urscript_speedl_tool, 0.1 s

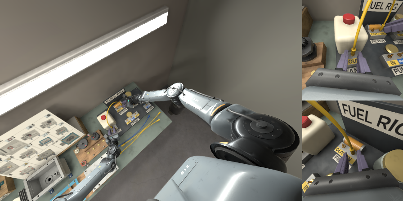R -257 867 351, -75 66 4, 4 0 100, 28. L -326 868 125, -37 53 76, 91 5 40, 28. Base. Camera 920, 0 91 41, 100 0 0

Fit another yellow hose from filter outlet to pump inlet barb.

speedl(in_tool([-0.049, -0.023, -0.084, 0.04, -0.58, -0.32]), a=5) # right
rq_move(179) # right
speedl(in_tool([-0.032, 0.010, -0.085, -0.15, -0.48, 0.50]), a=5) # left
rq_move(180) # left
set_base([0.000, 0.000, 0.00])
